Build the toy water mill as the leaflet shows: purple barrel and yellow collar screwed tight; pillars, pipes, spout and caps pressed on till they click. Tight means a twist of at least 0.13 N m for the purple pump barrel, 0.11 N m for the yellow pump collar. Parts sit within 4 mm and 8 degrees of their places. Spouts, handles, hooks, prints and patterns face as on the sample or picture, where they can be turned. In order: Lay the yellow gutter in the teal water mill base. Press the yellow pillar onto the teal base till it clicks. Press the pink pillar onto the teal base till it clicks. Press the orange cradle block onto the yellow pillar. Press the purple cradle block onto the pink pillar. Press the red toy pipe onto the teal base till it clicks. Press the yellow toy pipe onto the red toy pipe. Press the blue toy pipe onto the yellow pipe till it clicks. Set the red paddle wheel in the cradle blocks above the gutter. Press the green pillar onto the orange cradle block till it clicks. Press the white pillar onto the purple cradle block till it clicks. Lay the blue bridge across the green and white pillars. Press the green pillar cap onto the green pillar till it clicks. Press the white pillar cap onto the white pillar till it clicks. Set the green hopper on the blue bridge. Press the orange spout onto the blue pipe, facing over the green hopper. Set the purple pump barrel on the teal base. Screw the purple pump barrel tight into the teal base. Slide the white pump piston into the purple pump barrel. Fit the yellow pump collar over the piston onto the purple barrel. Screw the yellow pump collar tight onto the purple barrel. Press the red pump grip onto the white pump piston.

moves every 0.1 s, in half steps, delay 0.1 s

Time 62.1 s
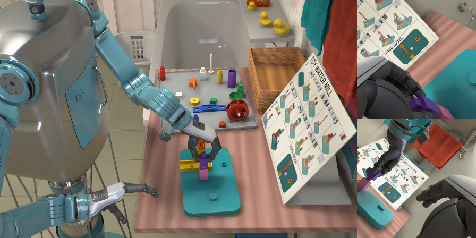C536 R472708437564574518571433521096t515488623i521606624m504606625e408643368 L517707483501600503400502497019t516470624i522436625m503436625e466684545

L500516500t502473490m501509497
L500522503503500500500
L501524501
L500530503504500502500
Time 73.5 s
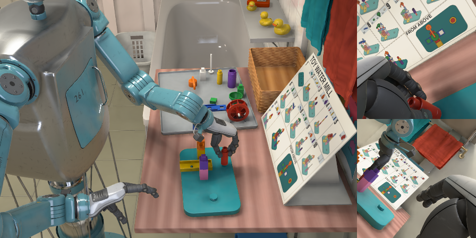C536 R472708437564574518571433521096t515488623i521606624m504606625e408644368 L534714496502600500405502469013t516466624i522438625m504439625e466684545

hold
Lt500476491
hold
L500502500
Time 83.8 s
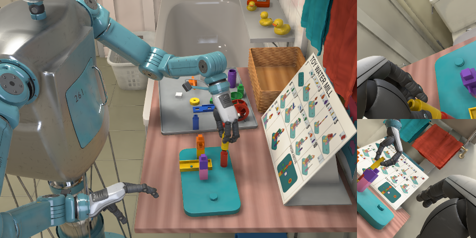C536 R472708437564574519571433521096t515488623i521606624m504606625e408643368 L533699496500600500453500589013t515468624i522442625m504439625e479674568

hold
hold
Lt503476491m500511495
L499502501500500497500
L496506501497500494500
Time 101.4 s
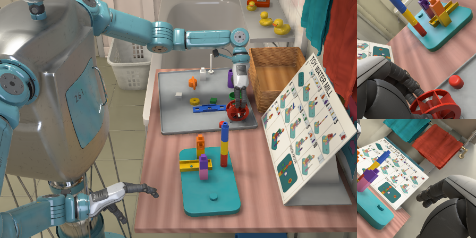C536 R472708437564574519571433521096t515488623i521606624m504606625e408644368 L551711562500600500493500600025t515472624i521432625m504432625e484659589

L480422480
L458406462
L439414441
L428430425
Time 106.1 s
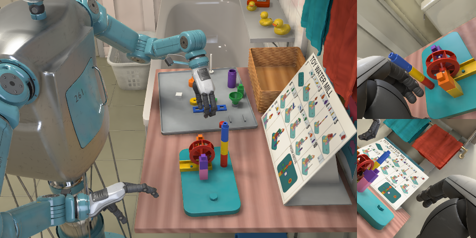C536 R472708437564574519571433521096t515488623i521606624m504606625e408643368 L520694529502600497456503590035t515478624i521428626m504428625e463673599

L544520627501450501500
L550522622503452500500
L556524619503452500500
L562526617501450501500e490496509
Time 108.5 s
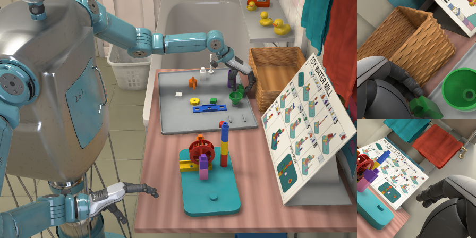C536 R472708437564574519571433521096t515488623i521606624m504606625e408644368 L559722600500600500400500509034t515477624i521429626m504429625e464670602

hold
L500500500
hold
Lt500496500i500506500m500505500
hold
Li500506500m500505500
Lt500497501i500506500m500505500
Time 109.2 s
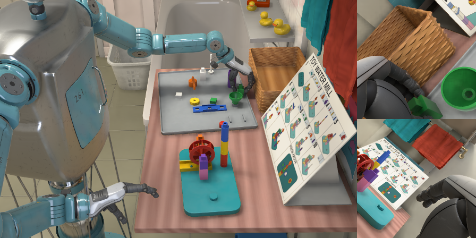C536 R472708437564574519571433521096t515488623i521606624m504606625e408644368 L559722600500600500400500509026t515474624i521434626m504433625e463670602

Lt500497500i500506500m500505500
Lt500501500i500502500m500505500
Lt500494498i500505498m500501499
Lt501483496i500511496m500504498
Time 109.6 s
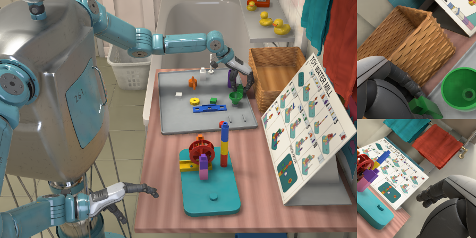C536 R472708437564574519571433521096t515488623i521606624m504606625e408644368 L559722600500600500400500509022t515474625i521437626m504437626e463670602

Lt503473492i499516494m500506497
Lt503471490i499518493m500508496
L499486499i499519493m500509496
L499462496
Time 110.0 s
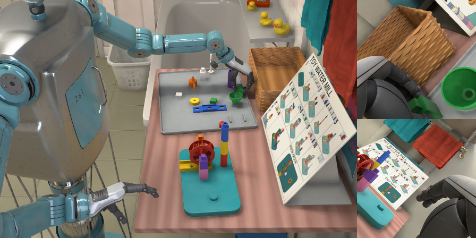C536 R472708437564574519571433521096t515488623i521606624m504606625e408644368 L559722600500600500400500509019t515472624i521438625m504437625e463670602

L492432483
L481410458500498500500
L468406432
L459414413500496500500
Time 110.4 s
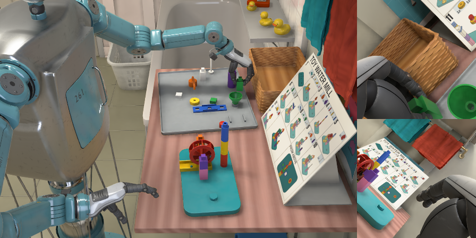C536 R472708437564574518571433521096t515488623i521606624m504606625e408644368 L556707594500600500400500508019t515472624i522439626m504437625e461669606

L453428400499494501500
L448442391
L447454384499496501500
L446462382499494501500
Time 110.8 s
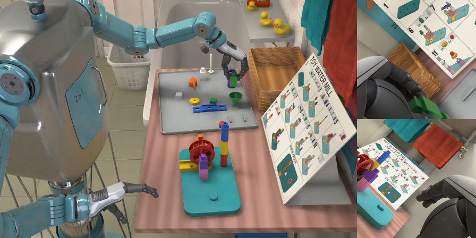C536 R472708437564574518571433521096t515488623i521606624m504606625e408644368 L546692573500600500400500505019t515472624i522439626m504437625e462671603

L446470379500494503500
L446478379501496501500
L444486378500496500500
L443494379499496501500
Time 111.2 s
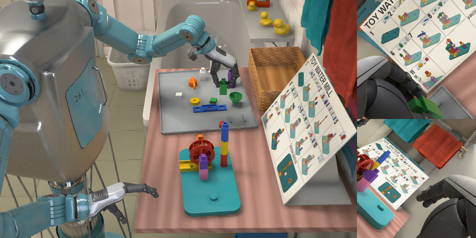C536 R472708437564574518571433521096t515488623i521606624m504606625e408644368 L536687551500600500400500501019t515472624i522439626m504437625e466675595

L443502379499494501500
L446510379500494500500
L450518387500496500500
L454526401499498501500
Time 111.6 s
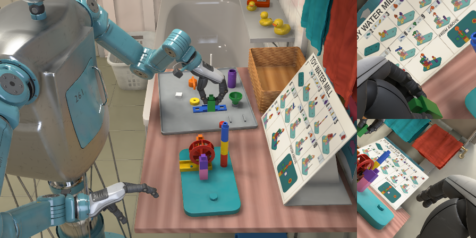C536 R472708437564574518571433521096t515488623i521606624m504606625e408644368 L523688522500600500400500496019t515472624i522439626m504437625e470681572

L464532424499498501500
L474532450
L486524472500498500500t504472490m501509497
hold
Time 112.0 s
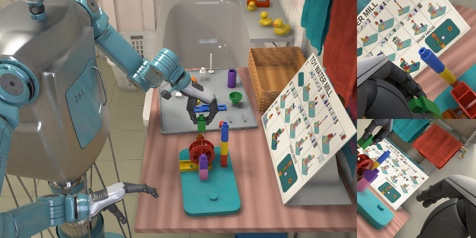C536 R472708437564574518571433521096t515488623i521606624m504606625e408644368 L517693508500600500400500495019t515472624i522439626m503437625e468684565

hold
hold
L500502500
hold
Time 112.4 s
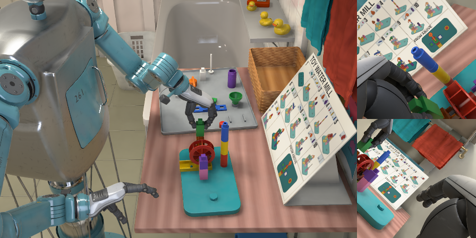C536 R472708437564574519571433521096t515488623i521606624m504606625e408644368 L516695507500600500400500494019t515472624i522439626m504437625e467684564

L500504500503496497500
L500506500504492496500
L499506499503492497500
L499506499
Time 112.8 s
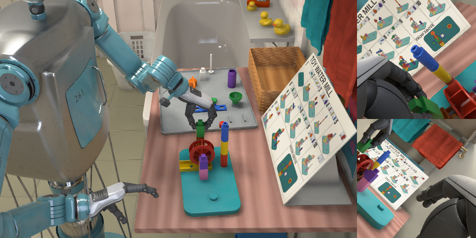C536 R472708437564574518571433521096t515488623i521606624m504606625e408644368 L516696507502600502400502491019t515472624i522439626m504437625e467684563

L500506500
L501506501
hold
L500502500
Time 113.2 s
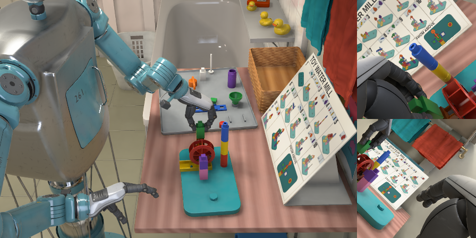C536 R472708437564574518571433521096t515488623i521606624m504606625e408644368 L516697507502600502401502490019t515472624i522439626m504437625e467685563

Lt505472489i498519492
hold
hold
L500506500
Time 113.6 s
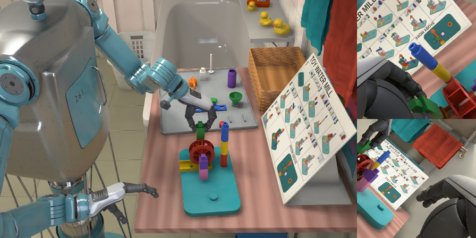C536 R472708437564574519571433521096t515488623i521606624m504606625e408644368 L516697507502600502401502490019t516472624i522438626m504437625e467685563

L500514500
L500516500
L500512500
hold
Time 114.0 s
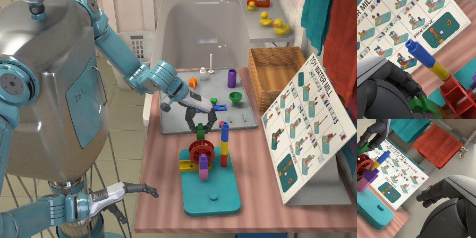C536 R472708437564574519571433521096t515488623i521606624m504606625e408644368 L516699507502600502401502490019t516472624i522439626m504438625e466685564

hold
Lt503479493i498515494m500506497
Lt501493498i499505498m500502499
Lt500501500i500499500m500499500
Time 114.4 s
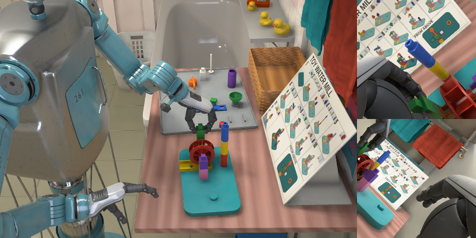C536 R472708437564574518571433521096t515488623i521606624m504606625e408644368 L516699507502600502401502490019t516472624i521439625m504438625e466685564

Lt500501500i501499500m500498500
L500500500t500501500i501498500m500498500
L500496500t500502500i500498500m500497500
L500480500t500504500i500494500m500496500
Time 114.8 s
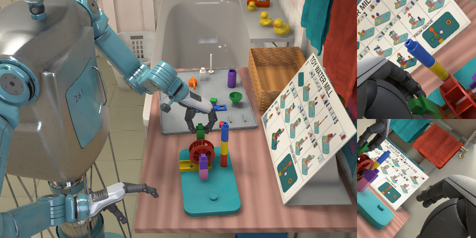C536 R472708437564574519571433521096t515488623i521606624m504606625e408644368 L516699507502600502401502490024t515474624i522436625m504435625e466685564

L501462501499500501500t500503500m500496500
L503452497496500501500t500501500i499497500e509494474
L509456498497500503500t500499500e464520427
L522478504t500498500e460522428
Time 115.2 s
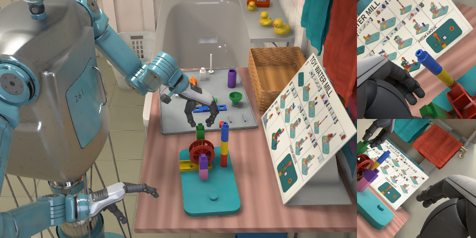C536 R472708437564574518571433521096t515488623i521606624m504606625e408643368 L517691507501600500400501490031t515477624i521431626m504431625e467684561

L531500507e486506467
L525510507e500500497
L511518503
L501526501501500501500
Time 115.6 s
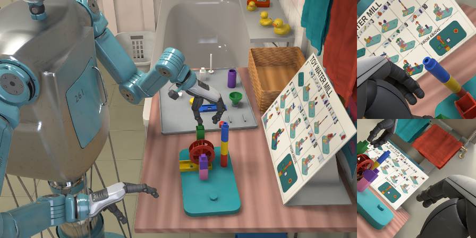C536 R472708437564574518571433521096t515488623i521606624m504606625e408644368 L522691508500600500401500490029t515475624i521431625m504431625e462687552

L499534501504500504500
L500536500
L501534501
L500520503501500499500
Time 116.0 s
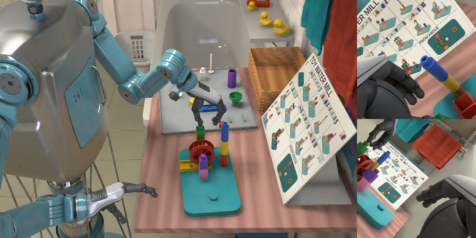C536 R472708437564574518571433521096t515488623i521606624m504606625e408644368 L521692507498600500400498490029t514475623i521431625m504431625e463687551

L498504504500500497500t502501502
L499494501
L499490501
L499490499
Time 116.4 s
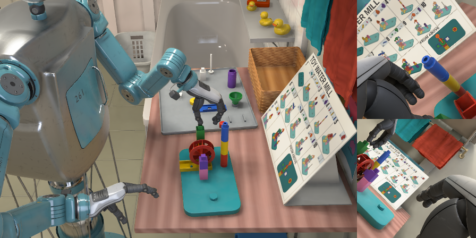C536 R472708437564574519571433521096t515488623i521606624m504606625e408644368 L521691508498600500400499490030t515476625i521431625m504431625e463687552

L500496500500500497500
Lt500500499
L500500500
Lt499499499
